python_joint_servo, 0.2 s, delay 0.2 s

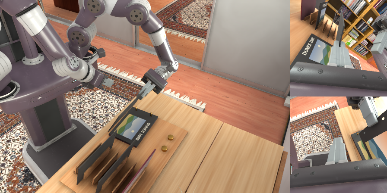R joints -32 11 17 125 91 37 39, 303 124 164, -1 71 -71, 100 2 0, 0. L joints 35 32 56 69 -116 -95 -131, 410 193 121, 16 -98 -9, -87 -18 46, 2. Torso joints 493. Base. Camera 922 -336 741, -52 56 -65, 73 69 1
right.servo_j([-0.560, 0.197, 0.305, 2.178, 1.592, 0.654, 0.679])
right.gripper.move(0.000)
left.servo_j([0.617, 0.559, 0.974, 1.198, -2.028, -1.660, -2.295])
left.gripper.move(0.002)
torso.move(0.493)
base.move(0.000, 0.000, 0.000)

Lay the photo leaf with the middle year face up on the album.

left.servo_j([0.627, 0.642, 0.918, 1.187, -2.038, -1.655, -2.011])
left.gripper.move(0.000)
